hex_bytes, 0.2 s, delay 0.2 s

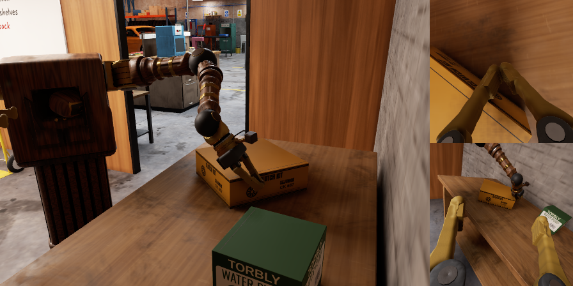R -501 197 769, 93 7 35, 35 -7 -93, 100. L 106 400 791, 62 75 -23, -35 0 -94, 0. Camera 478, -1 34 94, 100 2 0

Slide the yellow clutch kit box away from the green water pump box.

80080080080080080000074170E7618478077AFFEF
